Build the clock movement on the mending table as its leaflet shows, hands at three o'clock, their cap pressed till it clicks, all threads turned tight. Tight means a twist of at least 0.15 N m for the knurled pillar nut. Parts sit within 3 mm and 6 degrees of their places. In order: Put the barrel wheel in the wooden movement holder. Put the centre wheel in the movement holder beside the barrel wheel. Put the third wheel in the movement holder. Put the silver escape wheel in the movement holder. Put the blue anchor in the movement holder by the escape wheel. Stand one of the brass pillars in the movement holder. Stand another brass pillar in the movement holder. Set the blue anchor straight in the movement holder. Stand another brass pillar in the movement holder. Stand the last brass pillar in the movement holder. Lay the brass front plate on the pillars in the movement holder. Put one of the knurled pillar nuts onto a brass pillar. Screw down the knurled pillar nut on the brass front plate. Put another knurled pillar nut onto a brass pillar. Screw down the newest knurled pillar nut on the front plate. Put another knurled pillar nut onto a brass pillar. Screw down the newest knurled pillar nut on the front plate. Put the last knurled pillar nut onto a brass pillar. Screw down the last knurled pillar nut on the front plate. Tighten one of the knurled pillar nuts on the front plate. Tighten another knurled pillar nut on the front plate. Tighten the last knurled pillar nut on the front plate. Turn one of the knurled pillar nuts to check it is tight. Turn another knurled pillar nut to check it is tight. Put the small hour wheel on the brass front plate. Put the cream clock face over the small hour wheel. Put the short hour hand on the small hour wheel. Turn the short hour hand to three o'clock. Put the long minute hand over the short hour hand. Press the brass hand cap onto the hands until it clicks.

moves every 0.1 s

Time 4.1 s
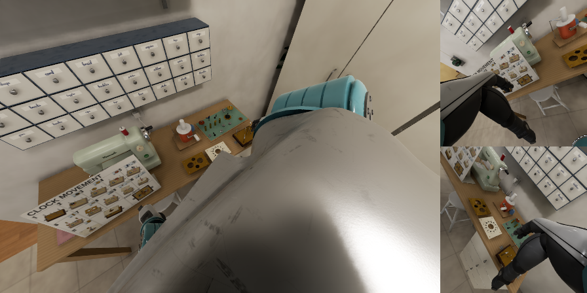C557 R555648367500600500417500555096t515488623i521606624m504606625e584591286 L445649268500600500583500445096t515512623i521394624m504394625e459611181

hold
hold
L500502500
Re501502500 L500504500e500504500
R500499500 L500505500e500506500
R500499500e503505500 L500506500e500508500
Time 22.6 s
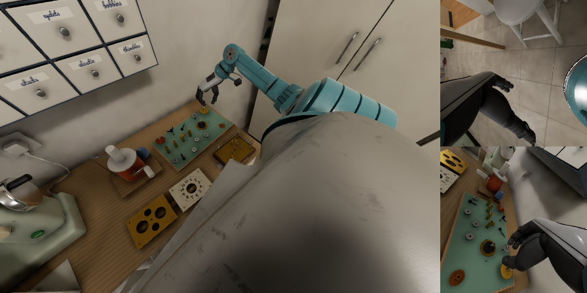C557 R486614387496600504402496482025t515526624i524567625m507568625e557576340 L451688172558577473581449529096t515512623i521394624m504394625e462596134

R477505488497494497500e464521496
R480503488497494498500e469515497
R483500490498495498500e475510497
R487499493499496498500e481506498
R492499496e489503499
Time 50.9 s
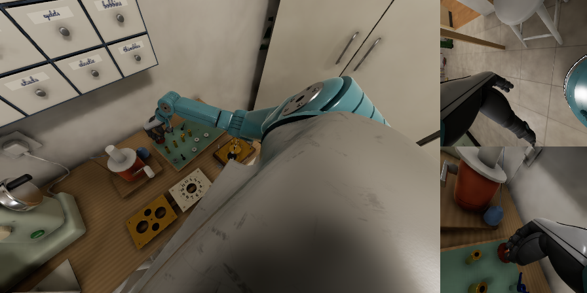C557 R429637352500600500400500506005t515536625i524558626m506555625e520591329 L451687172558577473581449529096t515512623i521394624m504394625e462596134

Rt500503499i500498499m500500499
Rt501509498i499496499m500500499
Rt501513496i499494498m500499498
Rt501511497m500497499
Rt501509497m500496498
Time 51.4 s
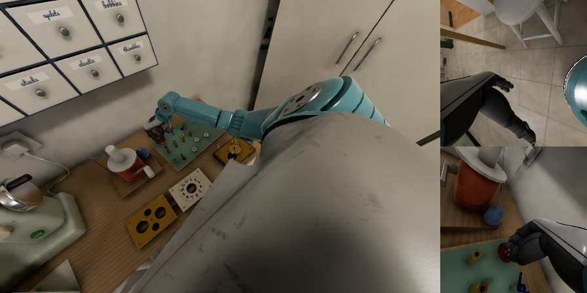C557 R429637352500600500400500506002t515538624i524557626m506555625e520591329 L451687172558577473581449529096t515512623i521394624m504394625e462596134

hold
hold
R500485499t502510497i499494498
R503471499500499500500
R513466499500495500500
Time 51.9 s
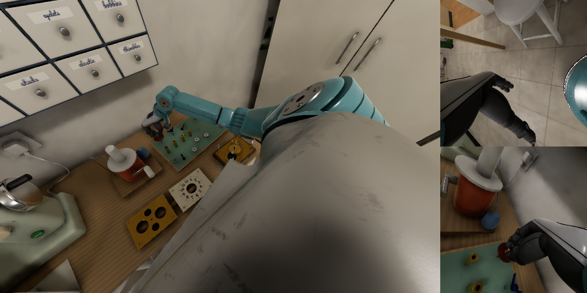C557 R430630352500600500400500505001t515539624i525557625m506554624e521590331 L451687172558577473581449529096t515512623i521394624m504394625e462596134

R526469498500489500500t502510497i498493498
R537476496500484501500t502511496i497492497m500497499
R544483494499482501500i497491497
R547486494499481500500t502511496i498490496
R547486495499480500500
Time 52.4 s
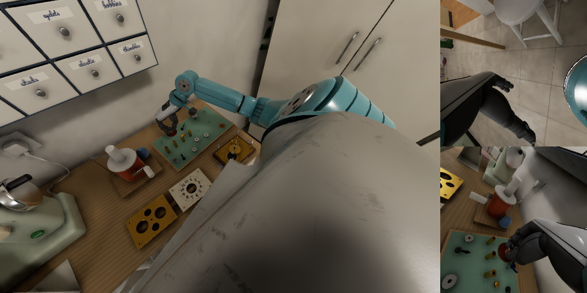C557 R448620350499600500402499479000t514540624i524558626m506552624e538585337 L451687172558577473581449529096t515512623i521394624m504394625e462596134

R547486495499480500500e536487506
R547486494499480500500
R547486494499480500500
R547486495499480500500
R547486495499481500500t504511496i497491497
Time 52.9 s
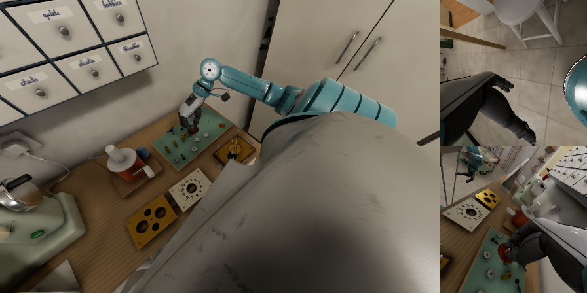C557 R473612347498600499416498446000t514540624i525557625m507552624e557576340 L451687172558577473581449529096t515512623i521394624m504394625e462596134

R547486494499481500500
R547486494499480500500
R547486495499480500500e525485494
R547486495499480499500
R548487495500480499500
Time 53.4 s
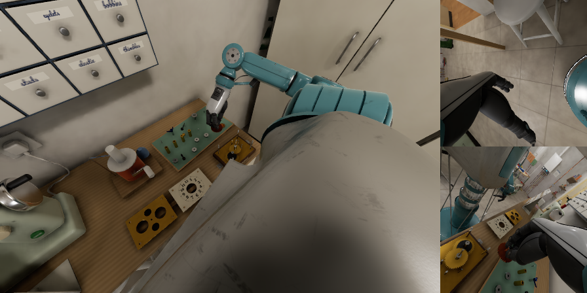C557 R497604344498600498440497420000t514541624i525557626m507552624e572567338 L451687171558577473581449529096t515512623i521394624m504394625e462596134

R548490495500480500500
R547496494499481500500i497489496e521493487
R544510495499482500500e523485489
R540524496499483499500e521483490
R528536497499488499500e513492492
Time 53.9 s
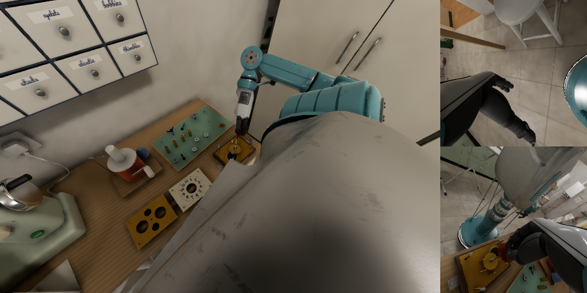C557 R522608342499600496472496404000t514541624i525557626m507552624e584563331 L451687172558577473581449529096t515512623i521394624m504394625e462596134

R516541498500493500500e505500495
R507536499
R502525500
R500513500
Rt505510497
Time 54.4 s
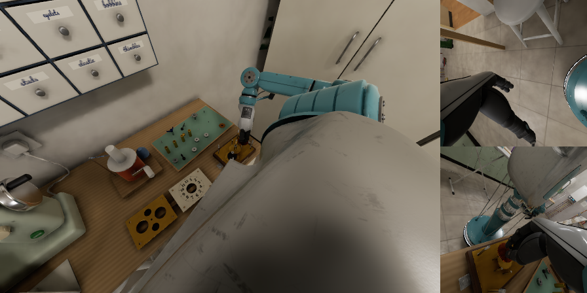C557 R525622341499600496476496403000t514541624i525557626m507552624e585564329 L451687172558577473581449529096t515512623i521394624m504394625e462596134

hold
hold
Rt504507498i497491497m500501501
hold
hold
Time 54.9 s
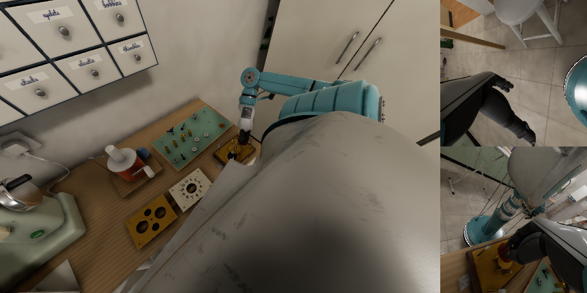C557 R525622341499600497476496403000t516540624i524558626m506552624e585564329 L451687172558577473581449529096t515512623i521394624m504394625e462596134

R499501502496500496500
R498502504493500493500
R498501504495500494500
R499501502
R500501500
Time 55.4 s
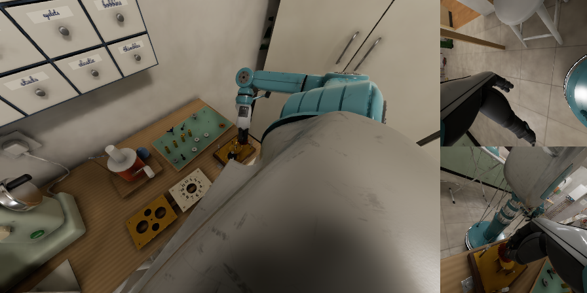C557 R525623342506599490476492403000t516540624i524558626m506552624e581561334 L451687171558577473581449529096t515512623i521394624m504394625e462596134

R500502500t502508497
R500504500
R500505500
hold
hold
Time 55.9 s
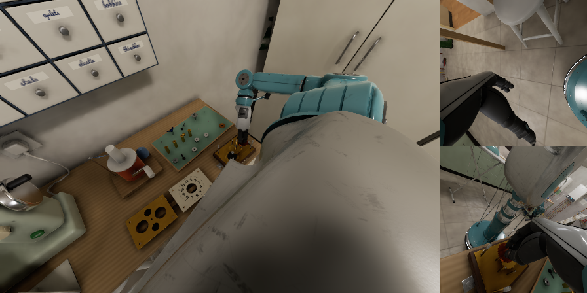C557 R525624342506599490476492403000t516540624i524558626m506552624e580562335 L451687172558577473581449529096t515512623i521394624m504394625e462596134

hold
R500510500
R500520500t501507498
R500522500
R500517500
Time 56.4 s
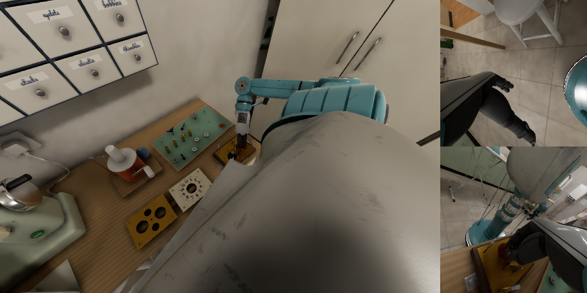C557 R525632342506599490476492403000t515539624i524557626m506552624e579564334 L451687172558577473581449529096t515512623i521394624m504394625e462596134

R500510500
Rt502508497i498490496
Rt502509497
hold
hold
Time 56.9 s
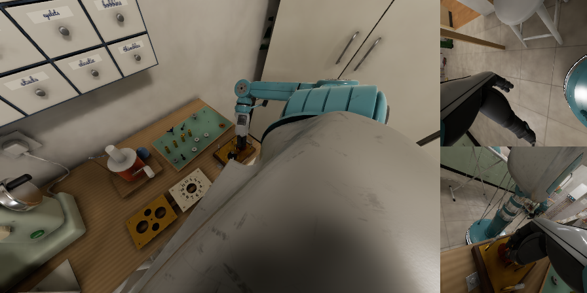C557 R525633342506599490476492403000t515540624i524557626m506552624e578565334 L451687172558577473581449529096t515512623i521394624m504394625e462596134

Ri497490496e500510494
Rt503510497e499521487
Re497527484
Re495527484
Re493525486
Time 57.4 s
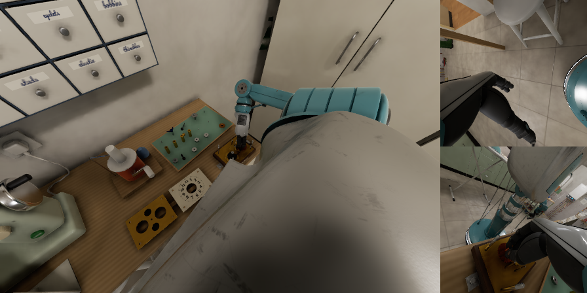C557 R525633342506599490476492403000t515540624i524557626m506552624e577576328 L451687172558577473581449529096t515512623i521394624m504394625e462596134

hold
Rt502510496m500499500
hold
hold
Rt502507498i498492497
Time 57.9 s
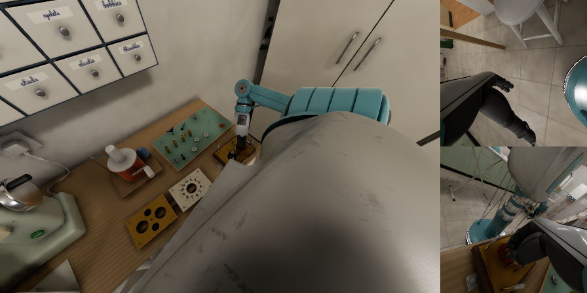C557 R525633342506599490476492403000t515540624i524557626m506552625e576579327 L451687172558577473581449529096t515512623i521394624m504394625e462596134

Rt501502500i500498500
Rt500499500i500501500m500501500
Rt500499500i500501500m500502500
Rt500498500i499502500m500503500
Rt500498499i499502499m500504500
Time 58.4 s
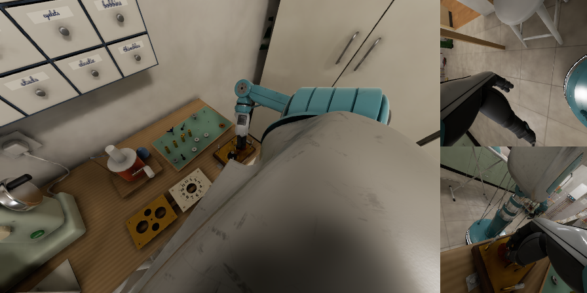C557 R525633342506599490476492403004t515538624i524561626m506553624e576579327 L451687172558577473581449529096t515512623i521394624m504394625e462596134

Rt500495500i499504499m500509501
Rm500510501
Rt500496501i500502500m500509501
Ri500499500m500502500
R500497500
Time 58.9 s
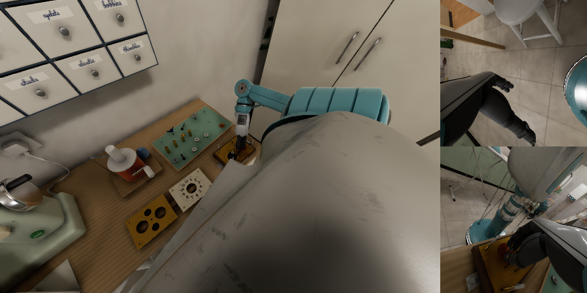C557 R525633342506599490476492403015t515532625i523563625m506563625e576579327 L451687172558577473581449529096t515512623i521394624m504394625e462596134

R500485500e506488505
R500472501e512472512
R497459503501502500500e513460518
R492453507501505500500e509455520
R483458514500510500500e500462520
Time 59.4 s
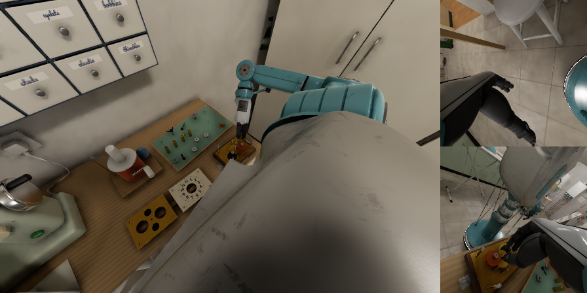C557 R522615344506599491471493405014t515532625i523562625m506562625e580564333 L451687172558577473581449529096t515512623i521394624m504394625e462596134

R475469521500515500500e491476518
R470484526501518500500e486484517
R469496527502518501500e485491514
R470504527502519501500e484496512
R469508527502519500500e482504510
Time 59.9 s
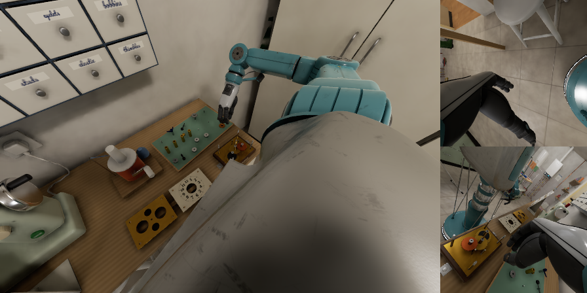C557 R508610356503600492445495417014t515532625i523562625m506562625e573556342 L451687172558577473581449529096t515512623i521394624m504394625e462596134

R469509528502519500500
R468510527503518500500
R468510526503518500500
R469510526502518501500
R469510527502519501500
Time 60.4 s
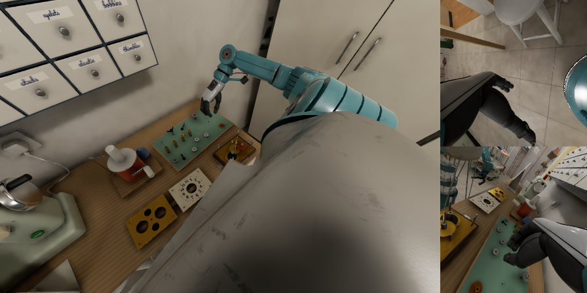C557 R490615372501600495418497443014t515532625i523562625m506562625e561564345 L451687172558577473581449529096t515512623i521394624m504394625e462596134

R469510527503519500500
R469510527503519500500
R469510526502518500500
R469510526502518500500
R470511526503518500500
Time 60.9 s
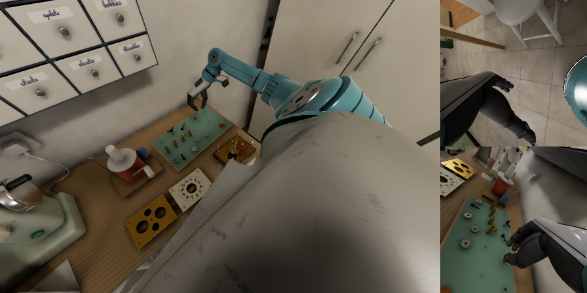C557 R473620386500600498404499473014t515532625i523562625m506562625e546570346 L451687172558577473581449529096t515512623i521394624m504394625e462596134

R473516523503516500500
R479520518502513500500
R488521511502508500500
R495519505
R499511501
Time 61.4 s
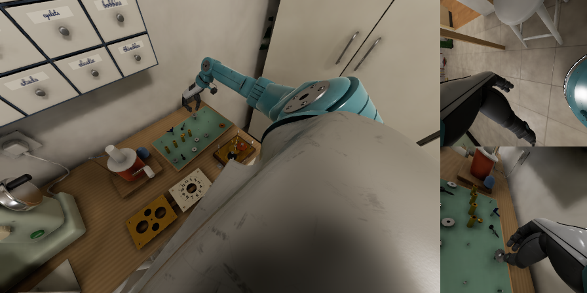C557 R466629393500600500401500489014t515532625i523562625m506562625e535574345 L451687172558577473581449529096t515512623i521394624m504394625e462596134

R500504500
R500501500500500500500
R500500500
hold
hold
Re498504498
